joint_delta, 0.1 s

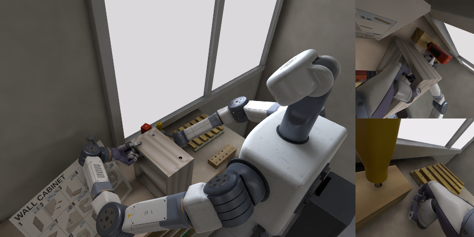R joints 61 16 -104 65 33 -75 136, 616 -144 0, 15 8 -99, 50 -87 0, 2, tips 18 34 106, 19 59 108, 6 43 67, -9 40 59, -21 39 54. L joints 48 35 -47 63 118 -86 83, 569 133 249, -27 -94 20, -3 21 98, 11, tips 15 -33 124, 24 -59 126, 7 -58 125, -10 -43 56, -22 -41 51. Torso joints 919. Base. Camera -71 545 1031, 54 -55 -64, -69 -73 4

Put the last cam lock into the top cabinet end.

R536543495600510460505498t500503499i501495498m500500498r499501499l500501499 L497500499499497501496489t501463481i498514495m499507497r500500500l500500500 T499 B500500500
